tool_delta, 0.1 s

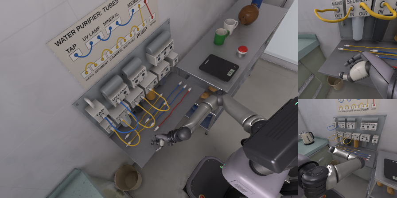R -104 927 242, -52 63 -58, -67 12 73, 12, tips 13 22 105, 13 57 105, 5 36 63, -8 34 56. Base. Camera 1786, -13 85 51, 99 15 0

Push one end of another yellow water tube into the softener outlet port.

R519535545499489484499t500500500i500500500m500500500r500500501 B500500500
